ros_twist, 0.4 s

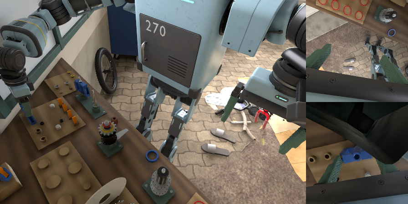R 532 -323 892, 14 -1 -99, -14 -99 -1, 71. L 307 380 1149, 0 0 -100, 0 -100 0, 110. Base. Camera 626 336 1427, -60 -40 -69, -62 78 8

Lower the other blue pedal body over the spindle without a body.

right_twist: {linear: {x: 0.000, y: 0.000, z: -0.005}, angular: {x: 0.00, y: 0.00, z: 0.00}}
right_gripper: {position: 0.071}
left_twist: {linear: {x: 0.000, y: 0.000, z: 0.000}, angular: {x: 0.00, y: 0.00, z: 0.00}}
left_gripper: {position: 0.110}
cmd_vel: {linear: {x: 0.000, y: 0.000}, angular: {z: 0.000}}
